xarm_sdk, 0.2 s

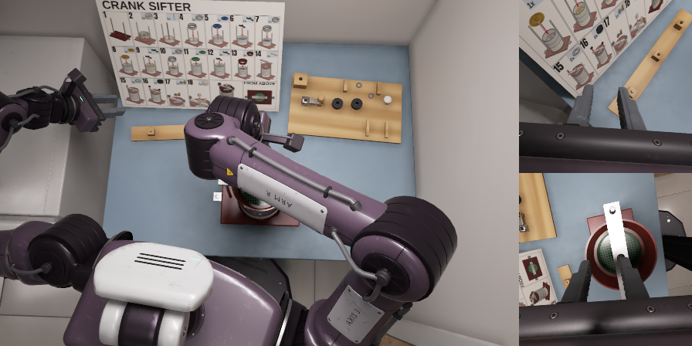R 355 -19 280, 5 -22 -97, -98 -19 0, 36. L 400 378 125, 52 -36 -78, -57 -82 0, 29. Base. Camera 135 -96 1109, 22 9 -97, 35 -94 0
right.set_servo_cartesian([354.6, -18.9, 279.6, -179.8, -13.3, -79.0])
right.set_gripper_position(275)
left.set_servo_cartesian([399.8, 377.5, 125.5, 179.7, -39.0, -34.3])
left.set_gripper_position(226)
base.move(0.0, 0.0, 0.0)

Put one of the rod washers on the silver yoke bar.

right.set_servo_cartesian([402.7, -38.7, 272.0, -180.0, -10.8, -88.4])
right.set_gripper_position(175)
left.set_servo_cartesian([401.4, 376.9, 125.4, 179.7, -39.0, -34.3])
base.move(-0.1, 0.1, 0.0)
